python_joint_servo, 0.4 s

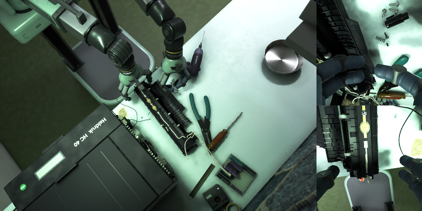R joints -9 83 76 -1 -78 107, 558 -93 872, 9 -1 -100, -13 -99 0, 89, tips 0 -54 146, 12 53 147, -12 53 147. L joints -8 79 124 22 -58 -111, 659 2 861, 33 -37 -87, 41 89 -22, 12, tips 0 15 129, 12 -14 130, -12 -14 130. Torso joints 666. Camera 942 -238 1765, -29 16 -94, 69 72 -9
right.servo_j([-0.160, 1.448, 0.076, -0.021, -1.361, 1.860])
right.gripper.move(0.089)
right.move_thumb(0.000, -0.054, 0.146)
right.move_index(0.012, 0.053, 0.147)
right.move_middle(-0.012, 0.053, 0.147)
left.servo_j([-0.148, 1.381, 0.124, 0.381, -1.005, -1.944])
left.gripper.move(0.012)
left.move_thumb(0.000, 0.015, 0.129)
left.move_index(0.012, -0.014, 0.130)
left.move_middle(-0.012, -0.014, 0.130)
torso.move(0.666)

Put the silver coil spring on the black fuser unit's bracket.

right.gripper.move(0.090)
left.servo_j([-0.179, 1.365, 0.131, 0.342, -0.968, -2.007])
